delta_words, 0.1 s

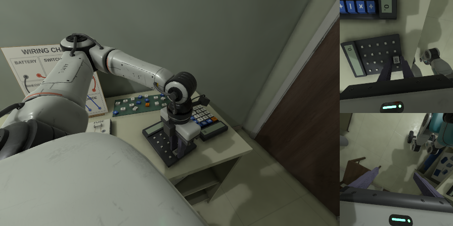R 444 111 -241, 0 100 0, -66 0 75, 128. L 26 400 261, 0 100 0, 60 0 -80, 30. Base. Head 49 40. Camera 436, 0 64 77, 100 0 0

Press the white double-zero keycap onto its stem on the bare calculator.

R right 0 L tipaway 0 open 6 B500500500
